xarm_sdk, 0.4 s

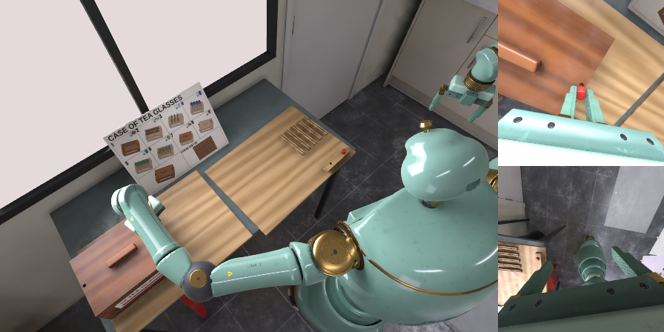R 341 -361 317, 1 0 -100, -74 -67 -1, 110. L 388 671 162, 0 -1 -100, 57 -82 1, 17. Base. Camera -43 457 1066, 50 -14 -85, -35 -94 -5
right.set_servo_cartesian([340.7, -361.0, 316.6, -179.4, -0.2, -47.7])
right.set_gripper_position(850)
left.set_servo_cartesian([387.6, 670.9, 161.7, 179.5, 0.2, 34.5])
left.set_gripper_position(134)
base.move(0.0, 0.0, 0.0)

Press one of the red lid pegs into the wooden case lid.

right.set_servo_cartesian([340.8, -361.2, 316.6, -179.4, -0.2, -47.8])
left.set_servo_cartesian([388.1, 670.1, 146.4, 179.4, 0.2, 34.4])
left.set_gripper_position(0)
base.move(-0.1, -0.2, 0.0)
